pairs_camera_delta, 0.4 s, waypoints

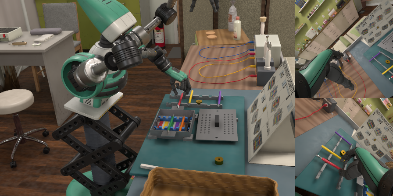R 155 -26 1649, 8 90 42, 97 3 -25, 24, tips 15 28 124, 24 66 126, 7 66 126, -10 40 66, -21 39 60. L 266 -419 1663, 8 90 43, -92 -9 37, 96, tips 15 12 123, 21 -106 124, 4 -106 125, -13 -107 122, -28 -104 102. Base. Camera 765, -8 -90 -43

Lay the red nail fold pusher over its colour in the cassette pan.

R: position x=+2 y=+25 z=+14 rotation rx=-0.1 ry=-0.7 rz=-0.3 grip=+1 thumb thumb_x=+0 thumb_y=+0 thumb_z=+0 index index_x=+0 index_y=+0 index_z=+0 middle middle_x=+0 middle_y=+0 middle_z=+0 little little_x=+0 little_y=+0 little_z=+0 | L: position x=+0 y=+0 z=+0 | base forward=+0 left=+0 turn_left=+0.0
